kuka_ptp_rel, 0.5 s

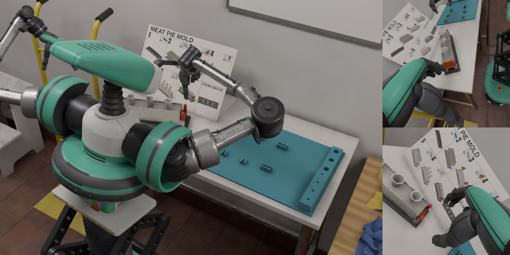R joints 115 38 -84 119 79 -72 49, 441 15 205, 5 -1 -100, 80 60 3, 70, tips 15 4 125, 24 89 125, 6 89 125, -10 40 66, -21 39 60. L joints 107 117 -70 105 134 -105 -44, 245 461 229, -19 -15 -97, -62 78 0, 96, tips 15 12 123, 21 -106 124, 4 -106 125, -13 -107 122, -28 -104 102. Torso joints 216. Base. Camera -648 -762 1105, 64 44 -63, 58 -82 2

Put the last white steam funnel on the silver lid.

END
